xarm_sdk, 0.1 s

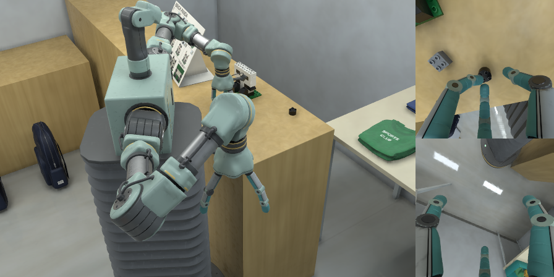R 278 -442 1291, 0 0 -100, 89 46 0, 142, tips 0 -82 147, 71 41 147, -71 41 147. L 282 415 1003, 1 0 -100, 68 -73 0, 29, tips 0 45 146, 10 -6 146, -10 -6 146. Base. Camera 240 -1233 2048, -2 80 -59, 100 -2 -5
right.set_servo_cartesian([277.6, -441.8, 1291.1, 179.8, -0.2, 117.6])
right.set_gripper_position(850)
right.move_thumb(0.0, -81.8, 146.7)
right.move_index(70.7, 40.8, 146.7)
right.move_middle(-70.7, 40.8, 146.7)
left.set_servo_cartesian([281.9, 415.0, 1002.8, 179.9, -0.4, 42.9])
left.set_gripper_position(174)
left.move_thumb(0.0, 45.1, 146.5)
left.move_index(9.8, -5.8, 146.3)
left.move_middle(-9.5, -5.8, 146.3)
base.move(0.0, 0.0, 0.0)

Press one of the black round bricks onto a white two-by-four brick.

right.set_servo_cartesian([277.4, -441.6, 1291.3, 179.9, -0.1, 117.6])
left.set_servo_cartesian([279.7, 414.2, 998.7, 179.9, 0.1, 41.5])
left.set_gripper_position(178)
left.move_thumb(0.0, 44.8, 146.4)
left.move_index(10.1, -6.0, 146.1)
left.move_middle(-9.8, -5.9, 146.4)
base.move(-0.1, 0.1, 0.0)
